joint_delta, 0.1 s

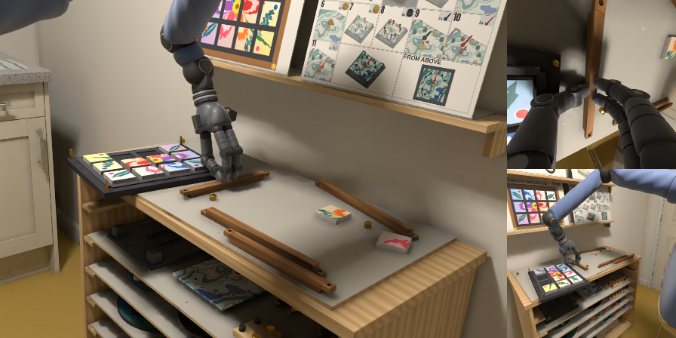R joints 110 10 -135 91 -78 19 -94, 771 -185 43, -13 -44 -89, -23 -86 46, 5, tips 0 -15 177, 15 13 179, -15 13 179. Torso joints 641. Base. Camera -246 -902 493, 80 50 -33, 55 -83 7

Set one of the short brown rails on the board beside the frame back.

R500501500501501500501506t500496500i500504500m500504500 B500500500
